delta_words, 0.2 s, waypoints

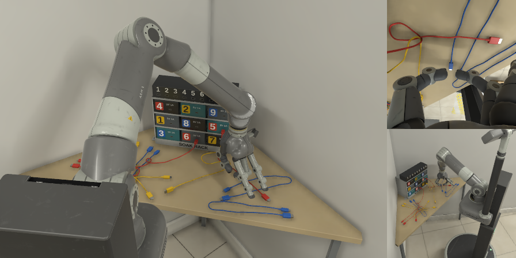R 133 885 954, -4 100 -4, 60 -1 -80, 15, tips 0 -20 158, 30 125 157, 0 18 160, -30 123 158. Base. Camera 955, 0 59 81, 100 1 0

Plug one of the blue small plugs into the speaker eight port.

R right 1 down 7 away 1 cw 2 open 1t500500500i500500500m500500500r500502498 B500500500
